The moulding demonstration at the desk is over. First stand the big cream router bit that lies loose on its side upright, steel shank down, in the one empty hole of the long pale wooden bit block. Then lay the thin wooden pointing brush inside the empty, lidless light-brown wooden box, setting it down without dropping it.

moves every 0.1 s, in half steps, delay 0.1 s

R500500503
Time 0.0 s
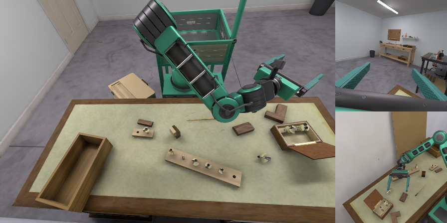C552 R620596373582508556556505417128e492549379

R493508493499502504500
R483522474498504509500
R471542452494508516500
R460560434490514526489
R454572426488518535500
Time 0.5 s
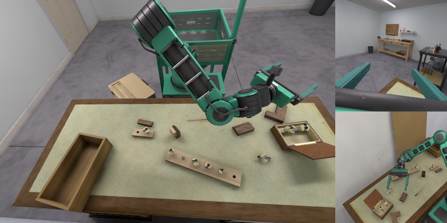C552 R616603365584517552551508415128e491549380

R453578420486522539478
R453584417485526540500
R452588416484528545466
R453590417484530545500
R455592419482530543488
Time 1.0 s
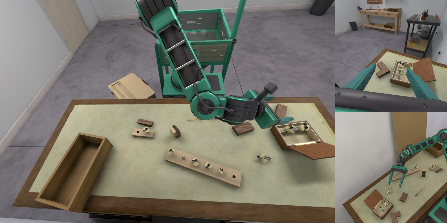C552 R602628341579555527524512404094e497538392

R458594424482530541500
R462598428482530538493
R468596436483528533500
R477596445486524528500
R487580461490516520500
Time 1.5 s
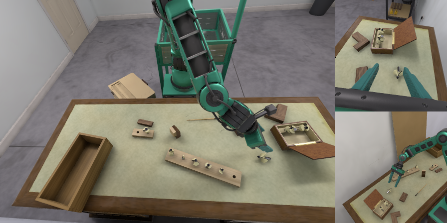C552 R593651324563577503499504400075e506534395

R495562476494510513500
R498534490
hold
R500500500
hold
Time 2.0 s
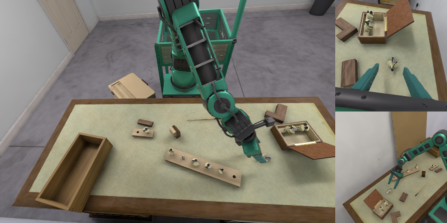C552 R591662319557582496493500400075e510537390

hold
R500498503
hold
R500496506
hold
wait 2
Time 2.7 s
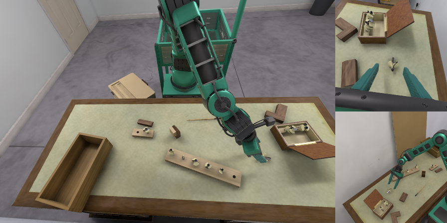C552 R591662319557582496493500400075e510537390

R514518496
R526542492499498499488
R535556491
R532552494499498499485
R525540496
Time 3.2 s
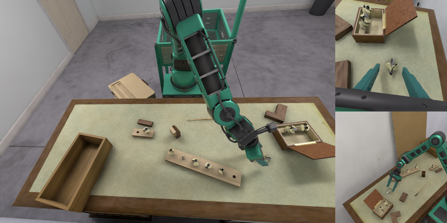C552 R597673317558582497495500400060e512543381

R517526499
R509512502
hold
R501498501
R501498501500500500460
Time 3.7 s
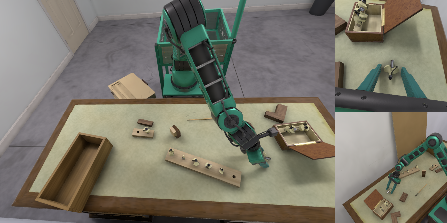C552 R600677316558582497495500400060e513545378

R500498503500500500460
R500498503500500500460
hold
R500498503500500500460
R500496503500500500490
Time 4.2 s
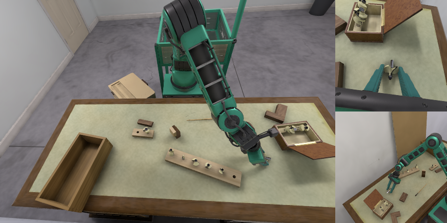C552 R600677316558582497494500400042e513546378

R500496503500500500490
R501496501500500500490
hold
hold
R499498501
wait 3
R499474501
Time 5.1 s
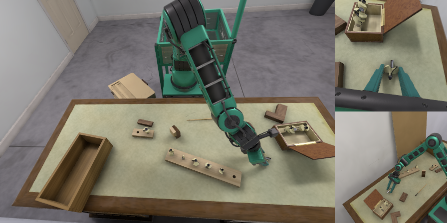C552 R600677316558582497494500400042e513546378

R494448500497498503500
R486424495491492519500
R474414490485486535500
R459416482481480545500
R443434470480478549500
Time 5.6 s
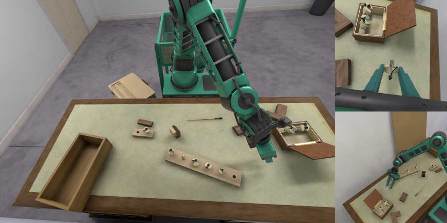C552 R595661315544590494503492400042e518537389

R430454464483478552500
R424472461486478552500
R420488457488476552500
R416500456490476553500
R413514456494478554500
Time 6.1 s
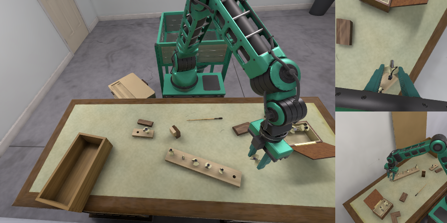C552 R576653304503599487529487405042e533532398

R416522459497478551500
R435530468498482541500
R458528481497490527500
R481520491498494514500
hold
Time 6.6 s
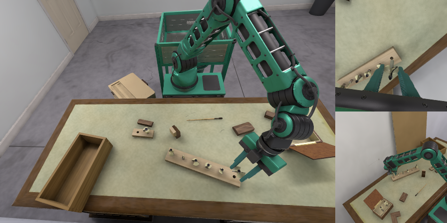C552 R559660296471594484546499411042e551540392

R499498501
hold
hold
R499506501500500503500
R497514503
R500520503
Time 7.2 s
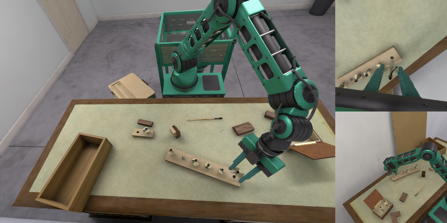C552 R559662296470594484546499411042e551541391

R500520503
R500520503
R499516501
R497508500
R494504500
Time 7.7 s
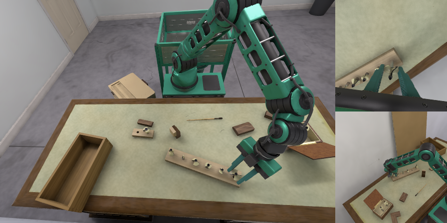C552 R559667296470594484546499411042e552543389

R494500500
R494500500499500501500
R499498501494500513500
R502500504487500523500
R510500507485500529500
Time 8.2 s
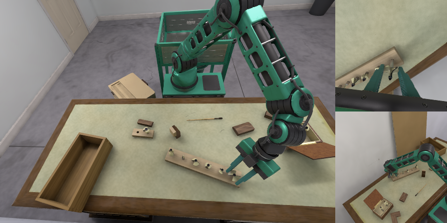C552 R558668295465592481546500411042e554543389

R510500507485500529500
R510506507490500520500
R506510505492500512500
R502510504
R500512503500500500500
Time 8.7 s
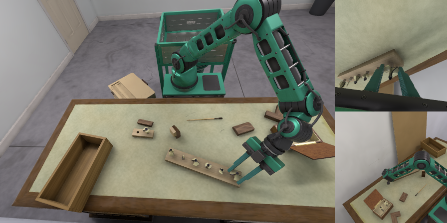C552 R559670296449581473546499411042e568549390

hold
hold
hold
R500498503500500500514
hold
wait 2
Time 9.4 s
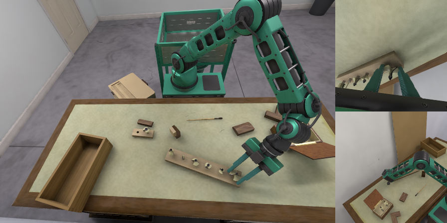C552 R559671296449582473546500411042e568550389

hold
hold
R502486504
R505466507
R507442517500502497500
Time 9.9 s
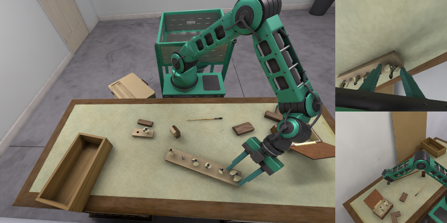C552 R560669296449582473546500411056e568550390

R505422534499504489500
R496418558500508479497
R486434584503512470500
R478458604507514463500
R472482615508516459500
